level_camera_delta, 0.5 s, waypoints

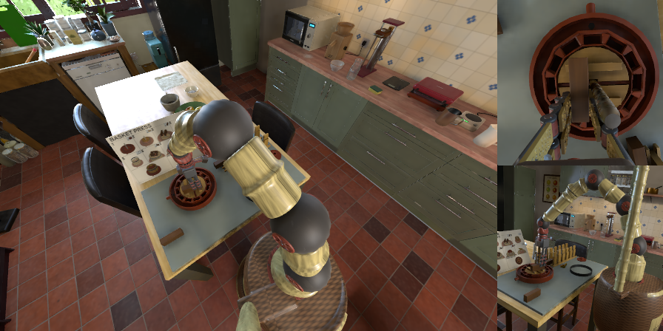R -271 789 430, -1 100 -2, -41 1 91, 27. Base. Camera 911, 0 82 57, 100 0 0

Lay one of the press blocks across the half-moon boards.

R501501500500500500510 B500500500
